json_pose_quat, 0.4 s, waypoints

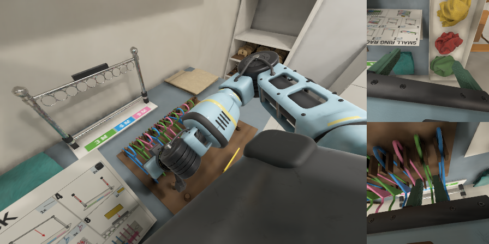R 449 -111 84, 62 15 -77, -22 98 1, 22. L 314 443 462, 0 0 -100, 0 100 0, 110. Base. Head -37 47. Camera 189 -48 537, 54 -41 -73, -61 -80 0
{"right": {"position": [0.449, -0.111, 0.084], "rotation": [0.337, -0.102, 0.935, 0.042], "gripper": 0.022}, "left": {"position": [0.314, 0.443, 0.462], "rotation": [0.002, 0.000, 1.000, 0.000], "gripper": 0.110}, "base": [0.000, 0.000, 0.000], "head": [-0.651, 0.819]}

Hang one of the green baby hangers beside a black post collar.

{"right": {"position": [0.481, -0.103, 0.044]}, "left": {"position": [0.314, 0.443, 0.461]}}
